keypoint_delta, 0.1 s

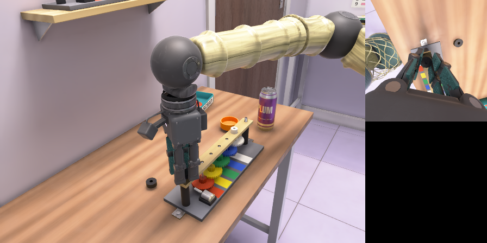R -20 377 453, 0 100 0, -34 0 94, 23. Camera 488, -3 50 87, 100 6 0

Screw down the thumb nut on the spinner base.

R500500500492500521508500480
